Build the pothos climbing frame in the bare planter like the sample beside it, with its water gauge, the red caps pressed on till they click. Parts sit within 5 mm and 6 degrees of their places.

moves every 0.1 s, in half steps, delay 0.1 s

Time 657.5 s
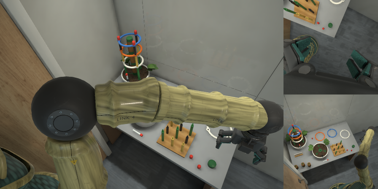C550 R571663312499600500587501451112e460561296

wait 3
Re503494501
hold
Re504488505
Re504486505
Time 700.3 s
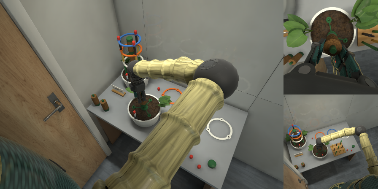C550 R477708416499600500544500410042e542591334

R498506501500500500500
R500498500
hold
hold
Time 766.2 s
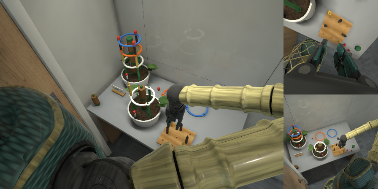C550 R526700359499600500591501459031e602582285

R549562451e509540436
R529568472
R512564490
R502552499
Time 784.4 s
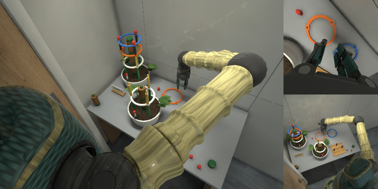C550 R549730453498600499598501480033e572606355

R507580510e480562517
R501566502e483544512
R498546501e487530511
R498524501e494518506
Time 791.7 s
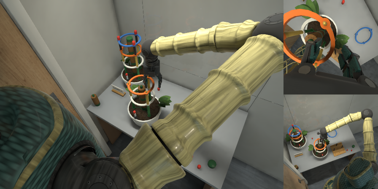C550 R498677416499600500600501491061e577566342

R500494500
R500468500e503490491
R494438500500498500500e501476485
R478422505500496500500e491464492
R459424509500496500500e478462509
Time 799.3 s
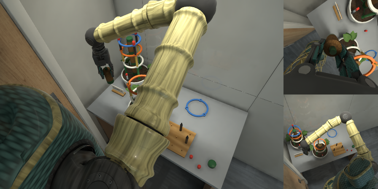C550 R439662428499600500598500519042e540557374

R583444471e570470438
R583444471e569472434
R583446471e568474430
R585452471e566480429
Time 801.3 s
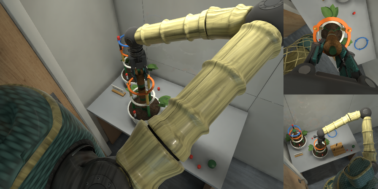C550 R482660414500600500598500519042e571558346

R498512501
R500516500
R500518500
R500520500e505514503
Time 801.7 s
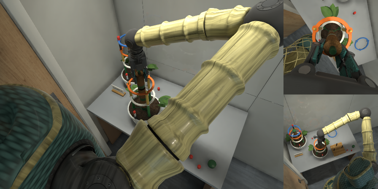C550 R482663414500600500598500519042e571560347

R500516500
hold
hold
hold
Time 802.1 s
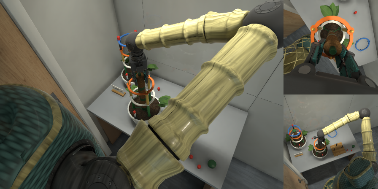C550 R482666414499600500598501519042e571561348

R500500500500500500515
hold
hold
R497500499
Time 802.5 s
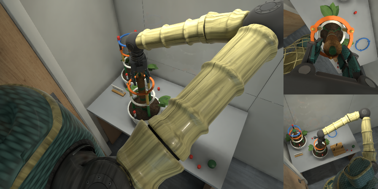C550 R482666414499600500598501519058e571562347

R497484499
R498456501500502500500e504480486
R503432497500506500500e505468477
R510418491500510500500e508460466
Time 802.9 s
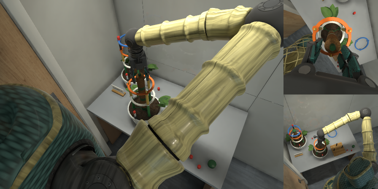C550 R482658414499600500599501517058e572557345

R521430479500514500500e519466454
R538468461500514500500e531486446
R551506450500514500500e540504441
R556540446498514501500e543522444
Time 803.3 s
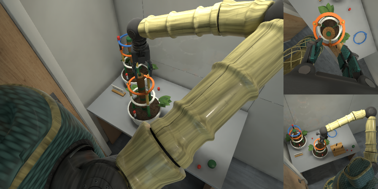C550 R490649406499600501600501506058e578553333

R554560445498514501500e542532449
R553566448499516498500e539534452
R549570451499516498500e536538455
R548572451500516500500e532540456
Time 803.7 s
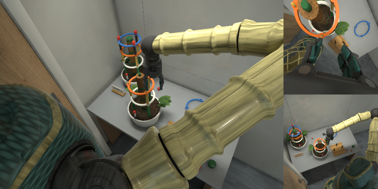C550 R502664394499600500600501494058e587561322

R546576454500516500500e531542459
R543580457500516500500e526546464
R536584461499516498500e521544474
R530588468499516498500e515546487
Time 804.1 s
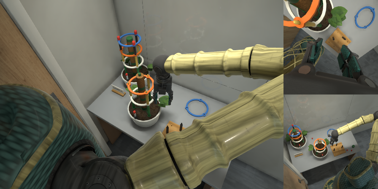C550 R512682385499600500598501482058e594571314

R524592476500516500500e513550494
R518596484500516500500e508552506
R511600488500516500500e502552518
R505600494500516500500e498552526
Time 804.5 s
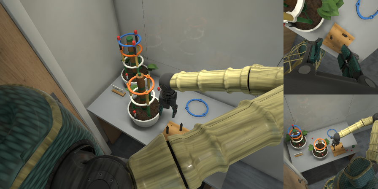C550 R516703380499600500595501470058e595583315

R500594500502516499500e495552529
R498582501502514499500e493552525
R499570498500510500500e494544521
R500552500500506500500e495530516
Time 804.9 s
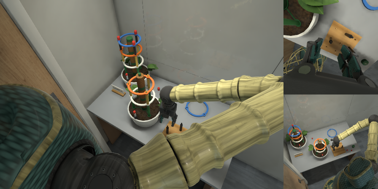C550 R516723380499600500592501460058e594594321

R498532501e497522509
R498512501e499512503
hold
hold
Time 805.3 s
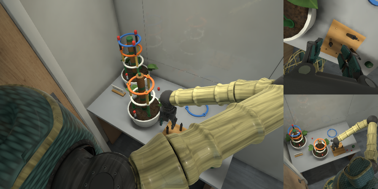C550 R516727380499600500591501459058e593597322

hold
R498526501500500500474
R498554501
R500564500
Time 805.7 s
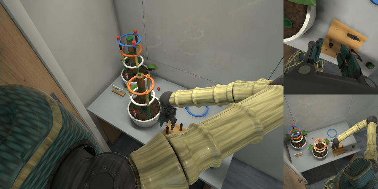C550 R516733380499600500591501459032e592600325

R500562500e492538515
R499552498e493538511
R499538498
R500520500
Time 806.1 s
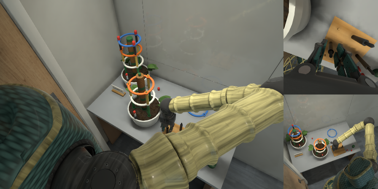C550 R516745380499600499591500459032e590607328

hold
hold
hold
R500498500500500500468
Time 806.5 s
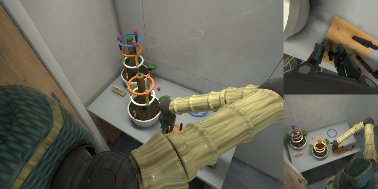C550 R516745380499600500591501459032e590608328

hold
R498500501
hold
hold
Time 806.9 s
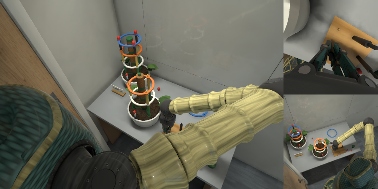C550 R516745380499600500591501459010e590608328

hold
R500484500
R500454500
R500424500
R497406499
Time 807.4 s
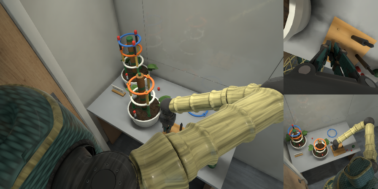C550 R516738380499600500591501459010e592601326

R497398499e514446466
R498396501e515446462
R500396500e510444465
R500396500e509444463
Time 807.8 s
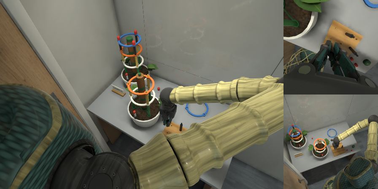C550 R516716380499600500591501459010e595588317

R498396501e507446464
R498394501e507446462
R495394504e501448470
R488400508e496450482
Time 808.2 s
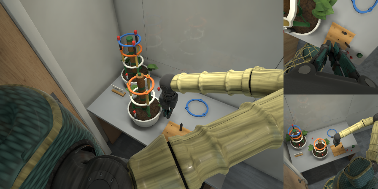C550 R516692380499600500591501459010e596577309

R476402518e491450499
R466406525e481452519
R455412535e477452533
R446422540e469454548
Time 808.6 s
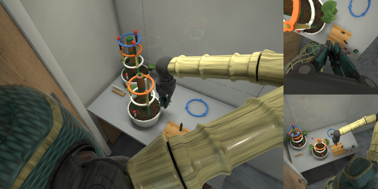C550 R511671384499600500591500459010e593566312

R437430547e464452558
R432436551e456458566
R429442554e454462567
R428446552e450464566
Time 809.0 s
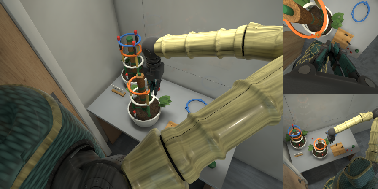C550 R497656395500600499591500459010e583556326

R427448553e449466564
R425450555e445470566
R424456558e441474567
R424466558e439480566
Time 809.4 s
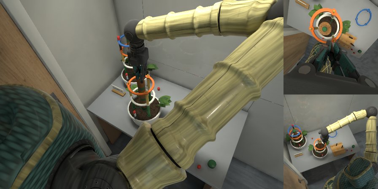C550 R480644407500600499591500459010e571549341

R428490552e441492565
R437522545e447508565
R456550533e461522554
R476568518e477534541
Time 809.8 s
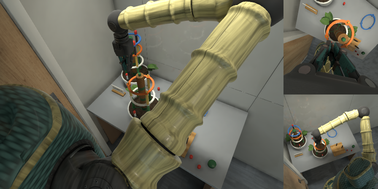C550 R465645418500600499591500459010e559550355

R492568507e491534526
R498556501e497528518
R499536498e497520511
R500514500
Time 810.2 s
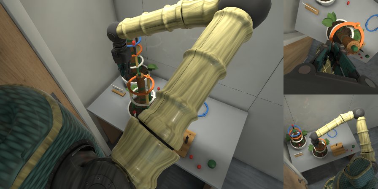C550 R463658419499600499591500459010e557556360

R500502500
hold
hold
R500506500
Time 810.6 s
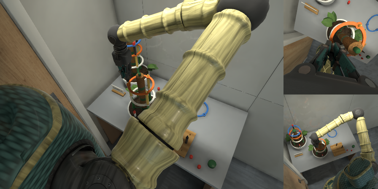C550 R463659419499600500591501459010e558556360

R500514500
R500518500
R500520500
R500522500
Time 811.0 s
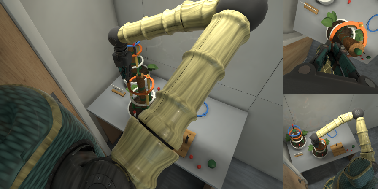C550 R463662419499600500591501459010e557557361

R498520501e500514506
R498512501
hold
hold
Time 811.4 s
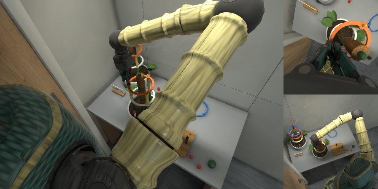C550 R463665420499600499591500459010e557559361

R499502498500500500521
hold
R500500500
hold
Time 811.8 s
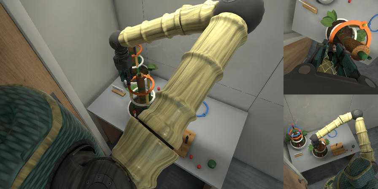C550 R463666419499600499591500459031e557559361

R500494500
R500468500
R498438501e505468482
R497416499e505462477
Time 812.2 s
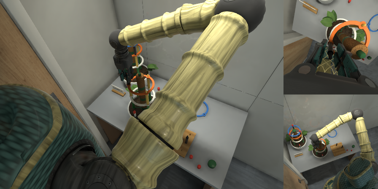C550 R463661420499600500591501459031e557555359

R501404497e505456471
R513406494e511454463
R527418487e523466455
R551456475e541486449
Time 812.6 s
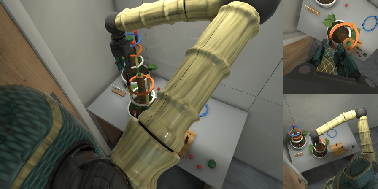C550 R465641418499600500591501459031e561546351

R571498465e553506443
R578532463e558522444
R579554464e557534448
R575562464e553534450
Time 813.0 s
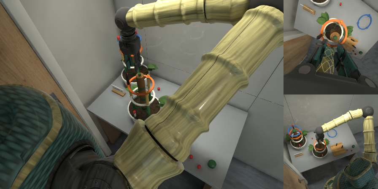C550 R481642411499600500591501459031e573550339

R571564465e549538451
R571566465e546540452
R573566464e545540450
R573566466e542540449
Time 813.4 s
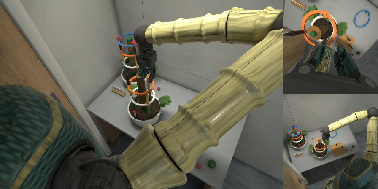C550 R497657403499600500591501459031e584559327

R571566465e538540448
R569564466e536538447
R571564465e536540442
R571568465e531540446
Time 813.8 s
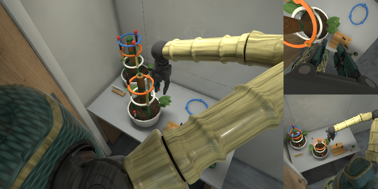C550 R513671396499600500591501459031e592568315

R568570468e528540449
R562572470e522540457
R558578471e520542462
R551584475e515544474
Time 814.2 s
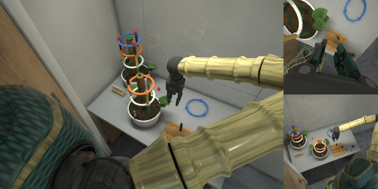C550 R528688389499600500591501459031e598578305

R543590478e510542486
R532594483e504544501
R522598489e500544515
R511592494e497540524
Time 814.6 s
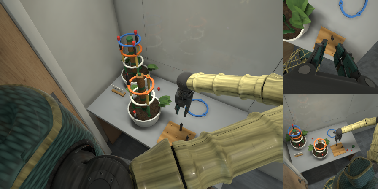C550 R537708384499600499591501459031e599588305

R504580499e496534527
R500562500e493532525
R498542501e495520518
R498522501e498514507
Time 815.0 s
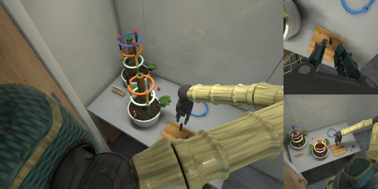C550 R538725384499600499591501459031e598594310

hold
hold
hold
R497526499
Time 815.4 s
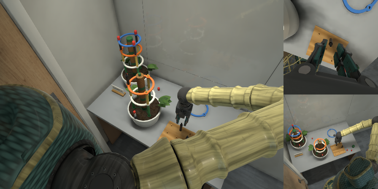C550 R538727384499600500591501459031e598595310

R498554501
R501566502
R500564500
R500552500502500499500e494532514
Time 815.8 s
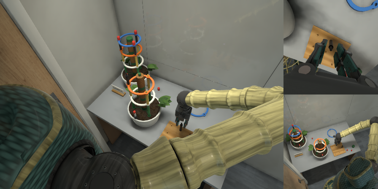C550 R538738384499600499591500459031e596601316

R497536499e496526508
R500518500e499512503
Re500502500
hold
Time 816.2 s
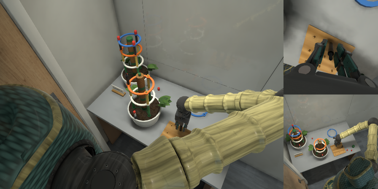C550 R538745384499600500591501459031e595605318

hold
R497498499500500500468
hold
R500500500
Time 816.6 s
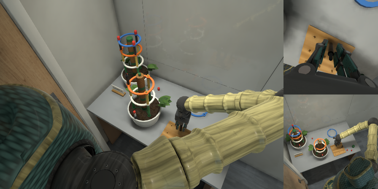C550 R538745384499600500591501459011e595605317

R500500500
hold
hold
R498484501
R498456501
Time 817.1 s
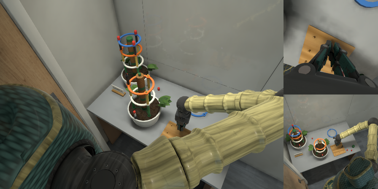C550 R538745384499600500591501459010e595604317

R500426500e512464471
R499408498e514454460
R497400499e510450465
R498398501e509448463
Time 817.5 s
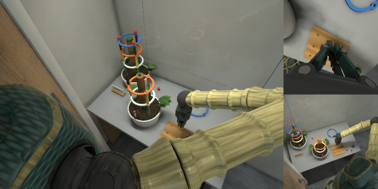C550 R538728384499600501591501459010e598594309

R497398503e506454467
R492400507e504452473
R486400515e501454483
R476406524e496458499
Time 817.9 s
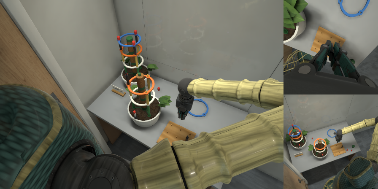C550 R537705385499600501591501459010e599583302

R467414536e486460523
R458418545e482458537
R451424549e476460550
R446430555e472460557
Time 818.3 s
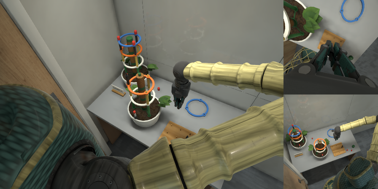C550 R529686393499600500591501459010e596574309

R443438558e469466562
R442442561e467470563
R440444563e462470567
R442446562e458470566
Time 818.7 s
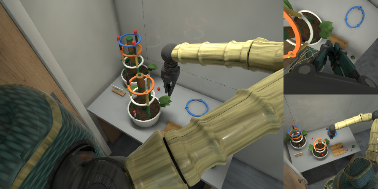C550 R517672406499600500591500459010e588567324

R442446562e459472561
R440444561e456474560
R440446561e454474559
R440448563e453476557
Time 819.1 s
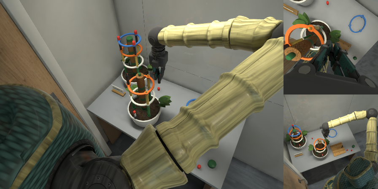C550 R504660420499600500591500459010e578560337

R443462558e453484557
R453486549e459494551
R467510534e472506538
R486528517e486514523
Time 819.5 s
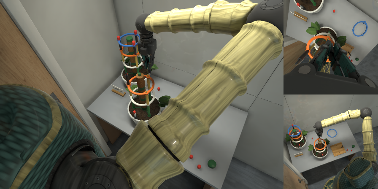C550 R492654432500600499591500459010e569559349

R499530503e497514509
Re501508502
hold
hold
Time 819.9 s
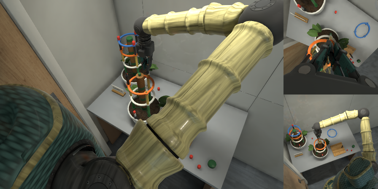C550 R492659433499600500591501459010e569560350

R498500501
R498504501
R498510501
R498516501
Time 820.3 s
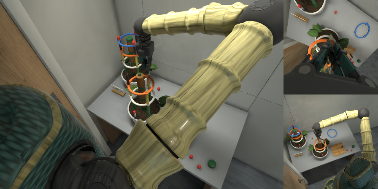C550 R491659433499600500591501459010e569561350

R500520500
R500522500
R499520498e500514506
R499516498e501512504
